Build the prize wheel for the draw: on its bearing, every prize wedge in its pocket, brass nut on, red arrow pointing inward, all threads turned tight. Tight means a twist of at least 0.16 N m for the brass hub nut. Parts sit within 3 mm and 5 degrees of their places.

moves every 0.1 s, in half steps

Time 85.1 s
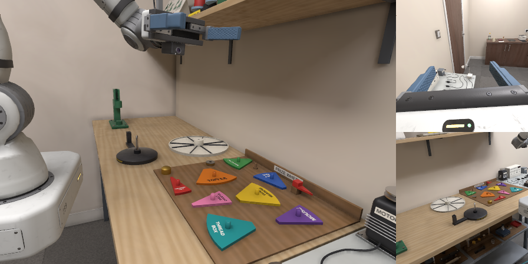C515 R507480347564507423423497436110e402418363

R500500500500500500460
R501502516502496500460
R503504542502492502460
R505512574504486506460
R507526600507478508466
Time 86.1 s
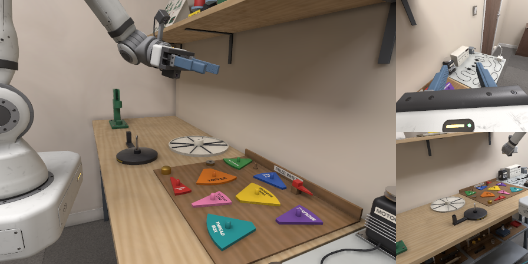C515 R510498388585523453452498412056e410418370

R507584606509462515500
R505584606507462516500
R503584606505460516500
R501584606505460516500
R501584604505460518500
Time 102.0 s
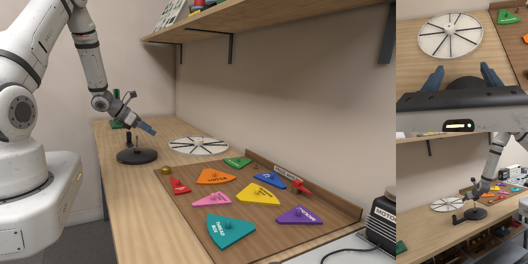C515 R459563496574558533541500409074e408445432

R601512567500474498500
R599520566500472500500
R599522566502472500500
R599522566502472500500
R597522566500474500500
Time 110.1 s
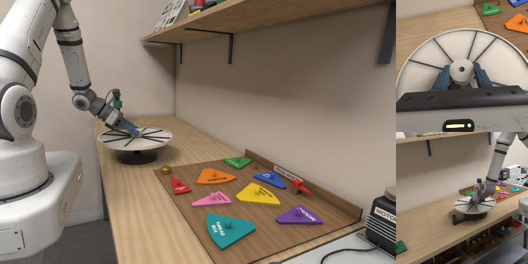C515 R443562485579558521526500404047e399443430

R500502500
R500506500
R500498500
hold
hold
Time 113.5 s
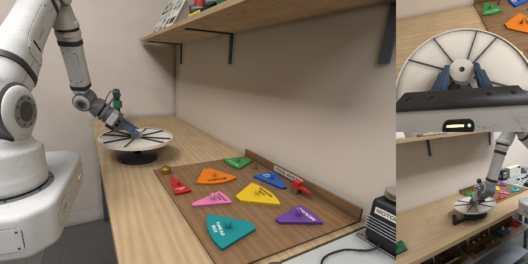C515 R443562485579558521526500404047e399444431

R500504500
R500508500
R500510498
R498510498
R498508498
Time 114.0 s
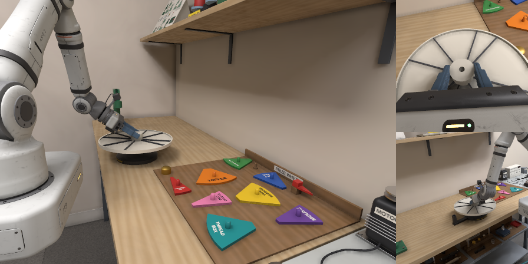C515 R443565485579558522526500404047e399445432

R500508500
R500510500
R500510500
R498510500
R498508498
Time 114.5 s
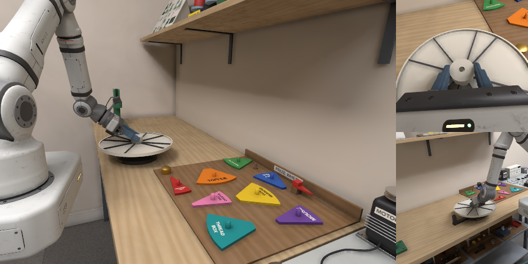C515 R443568485579558521526500404047e399448435

R500508498
R500510500
R500510500
R498510500
R498506498
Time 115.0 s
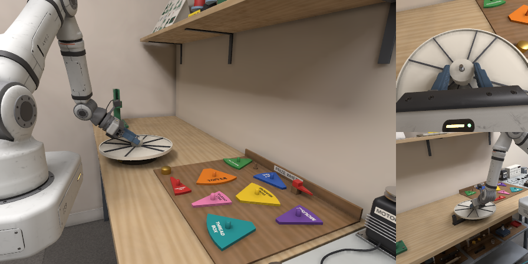C515 R443571485579558521526500404047e399450437

hold
hold
R500498500500500500500
hold
hold
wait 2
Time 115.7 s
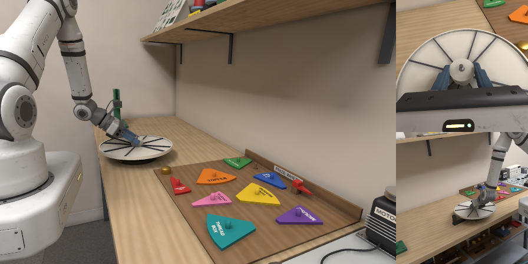C515 R443571485579558521526500404047e399450437

R500498500500500500521
hold
hold
hold
hold
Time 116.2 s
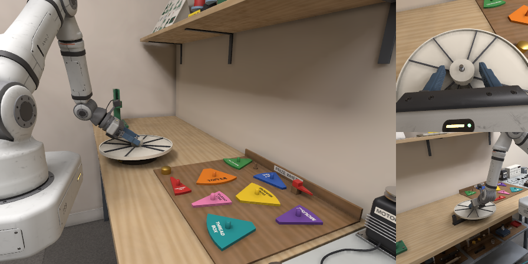C515 R443571485579558521526500404068e399450437

hold
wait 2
R500480498
R505460492500502500462
R526450464500510500500
R548456435500520500500
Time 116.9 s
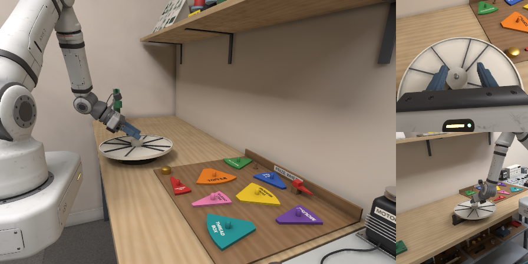C515 R447563480580558518522500402056e400445432

R564472412500526502500
R573490399500530502500
R575504393500534500500
R575508393498538500500
R575510393498538500500
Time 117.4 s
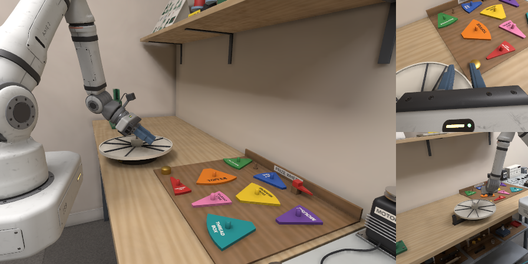C515 R466562453581559493492500400030e411439425

R575510393500540502500
R573510391500540502500
R573508393500540500500
R573508393500540500500
R571510393500542500500
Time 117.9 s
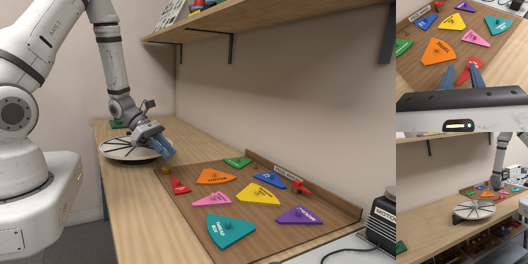C515 R485564424572560466457500410030e428439420

R571510393500542500500
R571510395500540502500
R571510395500538502500
R569512395500538500500
R569514397500536500500
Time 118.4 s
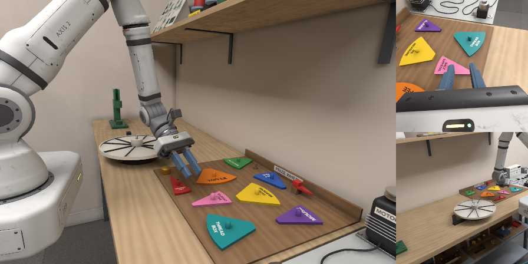C515 R503568396555561443428500431030e448442410

R569516399500534500500
R566516407500528500500
R559516420500524500500
R544512441500516500500
R529508460500510500500
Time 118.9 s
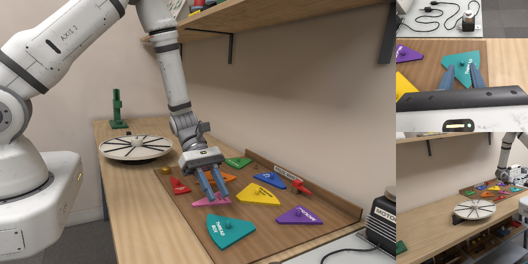C515 R518572375540562432414499448030e464447399

R515504481
R506500494500502498500
R500500500
hold
hold
hold
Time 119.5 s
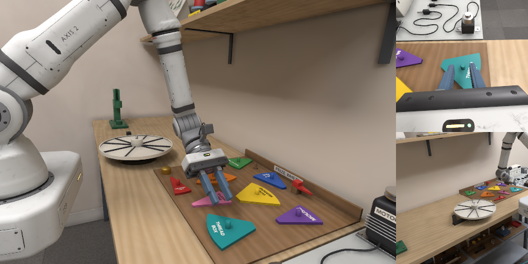C515 R519572373540561432414500450030e466448398

R507516485
R516532471
R520540467
R516536473
R509530483
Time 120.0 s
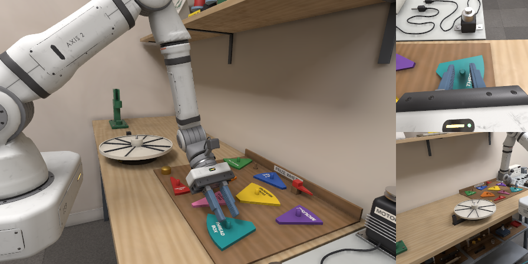C515 R522580367540561432414500450030e472454396

R503524492
R502514498
hold
hold
R500498500500500500470
hold
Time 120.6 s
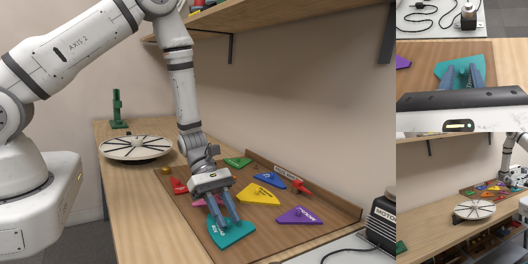C515 R523583366540561432414500450030e475457396

hold
hold
hold
hold
hold
hold
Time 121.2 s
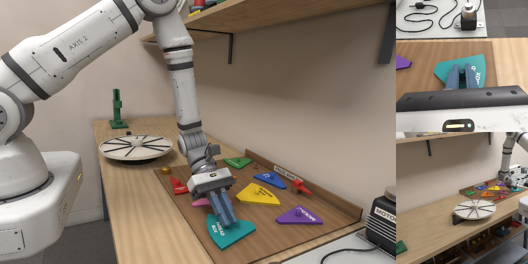C515 R523583366540561432414500450012e475457396

R498476500
R498450502502498502500
R495422514508484505500
R490408533515468511500
R476416564517450517500
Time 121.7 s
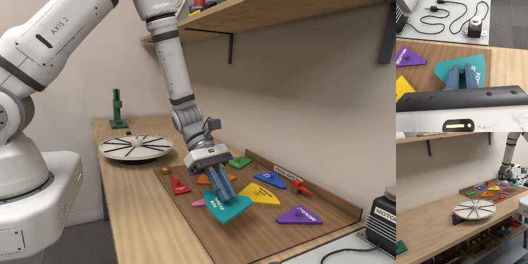C515 R522566371546568444423500436012e462442390

R464438593516436523500
R457466609510428527500
R455486613508424528500
R455500611508422528500
R453504611506420526500
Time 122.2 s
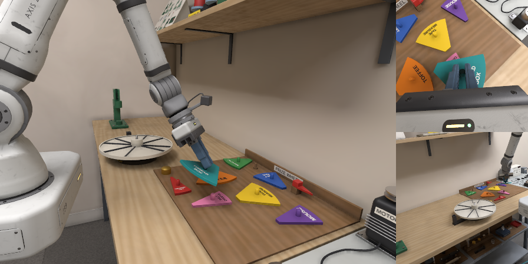C515 R510559400552584484480494402012e441429386

R451504612505418522500
R451504610507418518500
R451502608509418515500
R449502606509416513500
R449502608509416511500
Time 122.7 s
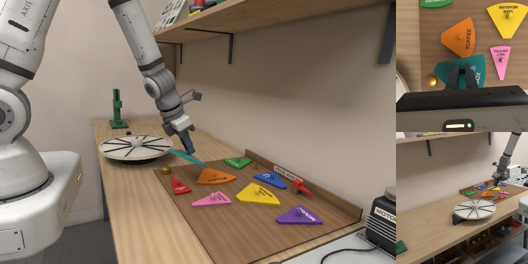C515 R497560428535590524553502415012e436427386

R449500608513416507500
R449500608516416503500
R449498606518416501500
R447498606518418499500
R447498606522418499500
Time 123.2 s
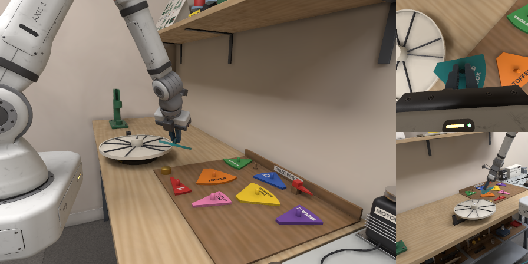C515 R484559456504585552596510475012e440430393

R445498606526418496500
R445496606530420494500
R441498610532422492500
R441502610534422492500
R445512604534428494500
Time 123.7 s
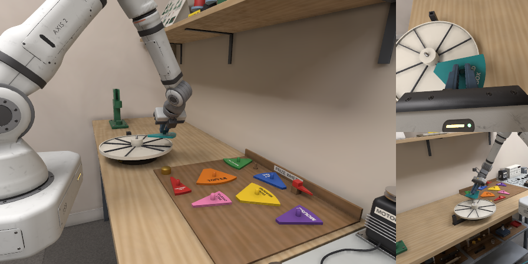C515 R468559485467570563588500547012e448440407

R452520591530440496500
R468530560520462497500
R484536529510482499500
R495526508
hold
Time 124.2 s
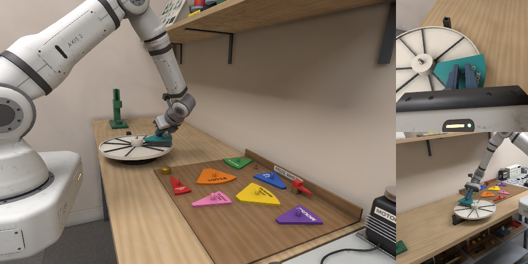C515 R463566496452563561574492566012e453452419

hold
hold
R502508502498500500500
R504516504
R502518502
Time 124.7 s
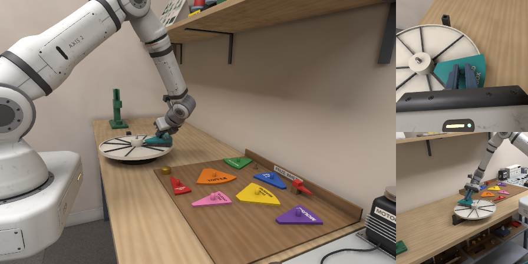C515 R463568496452564561574492566012e454453420

R500514498
R496508496
R492506497
R492504499498500500500
R494502498498500502500
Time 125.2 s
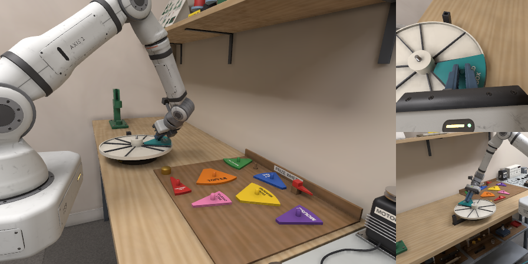C515 R462570495452564560574493566012e454454421

R498504498498500506500
R500506498497500508500
R502506500497500510500
R502506502497500508500
hold
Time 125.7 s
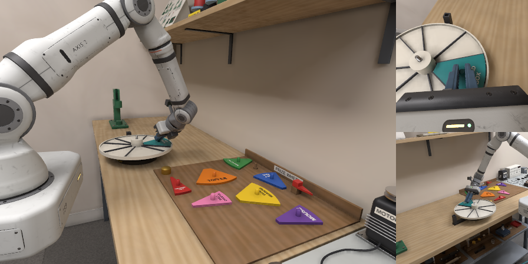C515 R462571495447562558575501566012e456457422

hold
R500500500
hold
R500500500500500500514
hold
R500500500
hold
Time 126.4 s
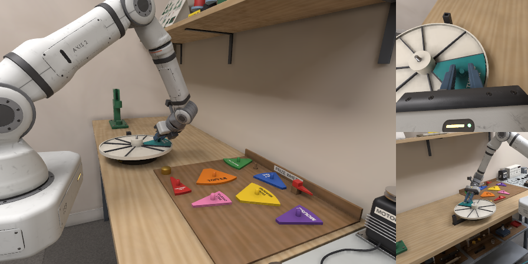C515 R462571495447562558575501566026e457457422

hold
hold
R504480500500502500500
R514460495500506500504
R547458485500522500500
R584472474500538500500
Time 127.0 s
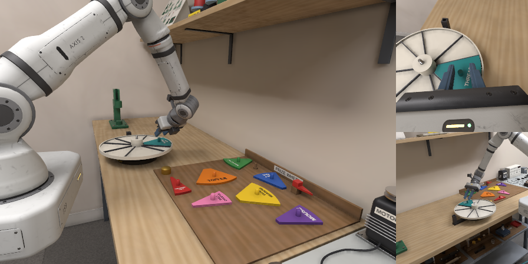C515 R466565494452562562579501561030e456453418

R614488466500554500500
R626502464500562500500
R628510461500568498500
R628514461500570498500
R626514460500570500500
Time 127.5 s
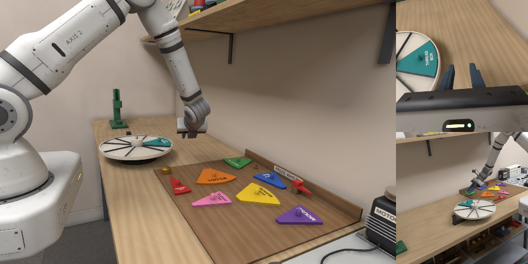C515 R498565484492562578600500510030e461450408

R625516458500570500500
R627518455500570498500
R627518453500568498500
R619516454500560498500
R605514459500550498500
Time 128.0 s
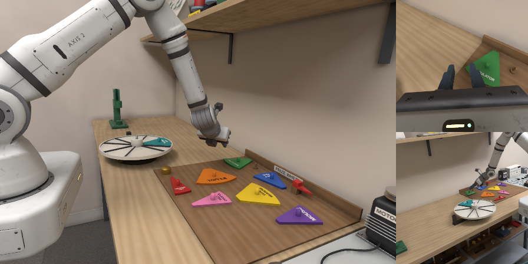C515 R531570472538562569588500452030e467453405

R578512469500536500500
R553508480500524500500
R525504490500512498500
R508500497
hold
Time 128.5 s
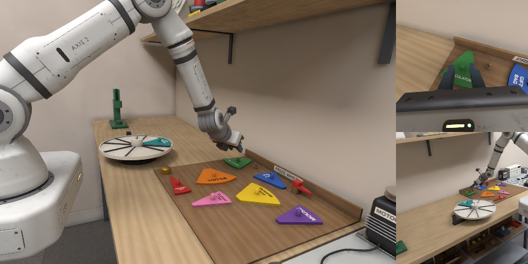C515 R543572467550561561577500436030e470456405

hold
R509518513
R520536527
R522546529
R518542523
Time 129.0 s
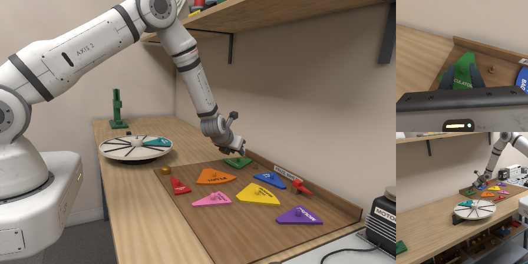C515 R546578471550562561577500436030e473463408

R511534513
R507526508
hold
R500502500
hold
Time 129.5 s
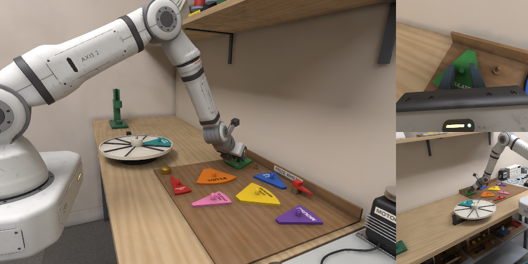C515 R548583473550561561577500436030e476468410

R500500500500500500470
hold
hold
hold
hold
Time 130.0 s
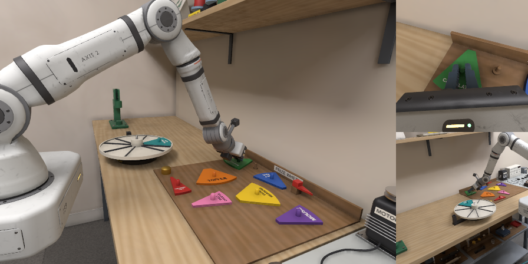C515 R548583473550561561577500436012e476468410

hold
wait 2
R498476500
R498450500500502502500
R494416498502504506500
R484398499503508510500
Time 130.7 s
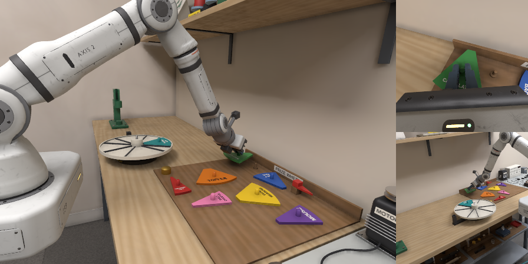C515 R547574473550562561576502435012e472461408

R458394501501510514500
R426406501497510520500
R398434501494510524500
R380464500490512527500
R370490501486512525500
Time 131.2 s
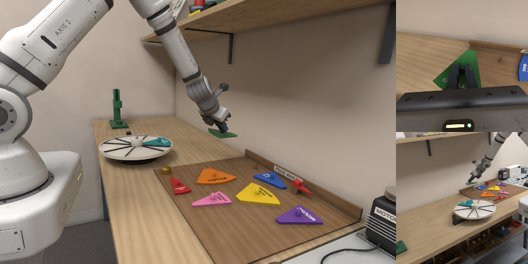C515 R527553474544572554568513428012e452440403

R368502501483512521500
R380508500483512515500
R394508499485510511500
R400510499486510507500
R396508499488510501500
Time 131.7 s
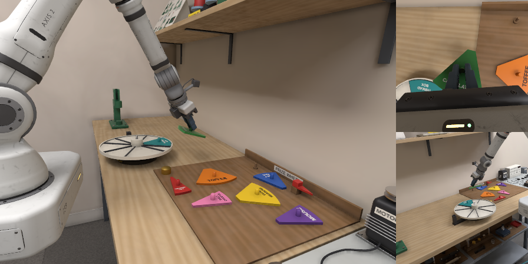C515 R497553474538584538558510419012e435433404

R392506499490510497500
R384502502491508493500
R378502500493506490500
R374500502499502486500
R372500505505500484500
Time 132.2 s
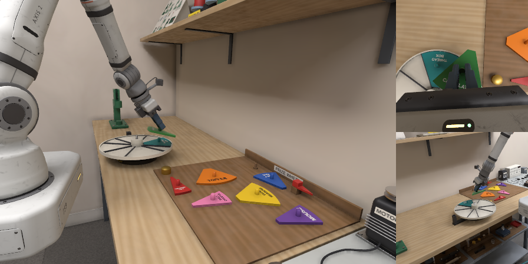C515 R466553474548582530554500416012e418429405

R372498509509496485500
R374498508513490485500
R374504508515486487500
R374512510517482491500
R389530511514482493500
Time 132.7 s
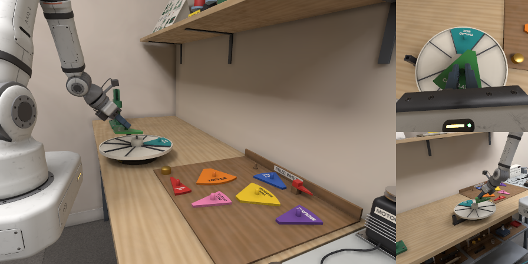C515 R432554477555571545562502421012e401429408

R410552508508486495500
R448558503504492498500
R480550501
R498530498
R500512500
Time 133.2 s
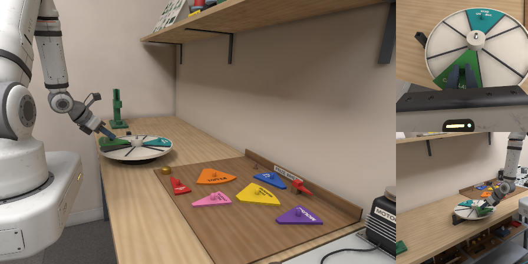C515 R419566478553567552567504426012e393437421

hold
hold
hold
hold
R500504498500500498500
R500508498
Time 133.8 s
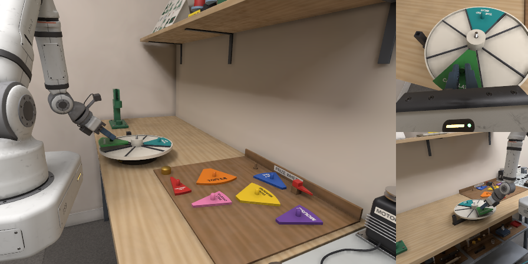C515 R419566478553567551567503426012e392437421

R500512500500500498500
R502512502
R504510502
R506506502
R508502501500500498500
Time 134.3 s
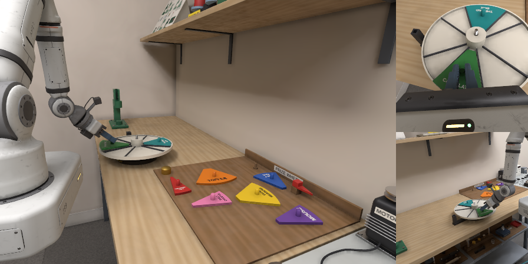C515 R420569478554567551567502426012e392439424

R506502502500500496500
R502504502502500494500
R500506500503500492500
R498506500503500490500
R496506500503500492500
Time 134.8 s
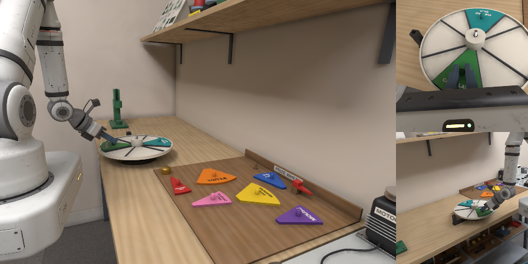C515 R421570478558562553567499426012e390442428

hold
hold
hold
R500500500500500500515
hold
